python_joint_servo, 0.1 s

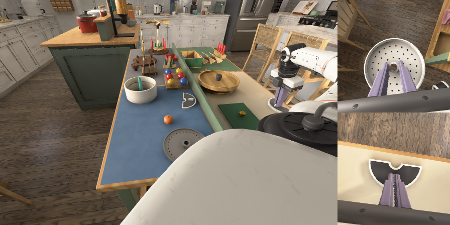R joints 79 115 -93 53 -95 78 76, 6 -855 27, -20 -20 -96, -70 72 0, 5. L joints 93 47 -66 115 85 -98 -131, 478 167 194, 39 -12 -91, -31 -95 0, 24. Torso joints 326. Base. Head -54 40. Camera 120 -69 445, 45 -62 -64, -81 -59 0
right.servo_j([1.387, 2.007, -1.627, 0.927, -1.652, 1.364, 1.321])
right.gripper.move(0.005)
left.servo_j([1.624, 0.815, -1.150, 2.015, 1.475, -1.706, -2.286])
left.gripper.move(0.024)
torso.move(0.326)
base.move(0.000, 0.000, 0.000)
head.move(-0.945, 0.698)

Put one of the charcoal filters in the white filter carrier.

right.servo_j([1.368, 2.019, -1.572, 0.942, -1.667, 1.397, 1.316])
right.gripper.move(0.000)
left.servo_j([1.628, 0.814, -1.147, 2.013, 1.479, -1.709, -2.287])
left.gripper.move(0.000)
torso.move(0.324)
head.move(-0.944, 0.698)
